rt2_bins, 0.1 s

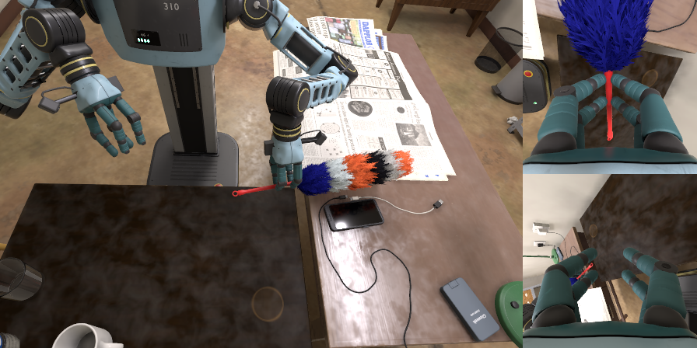R 462 -25 282, 54 43 -72, -33 -68 -66, 34, tips 19 -24 131, 19 26 132, -19 26 132, -19 -26 132. L 475 315 166, 32 10 -94, 93 15 33, 4, tips 19 8 131, 19 -12 131, -19 -11 131, -19 9 130. Camera 830 188 755, -54 10 -84, 4 99 9

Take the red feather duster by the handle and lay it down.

0 130 131 121 131 135 108 208 128 128 128 128 128 128 128 128 128 128 128 128 132 109 127 126 130 124 255 128 128 128 128 128 128 128 128 128 128 128 128
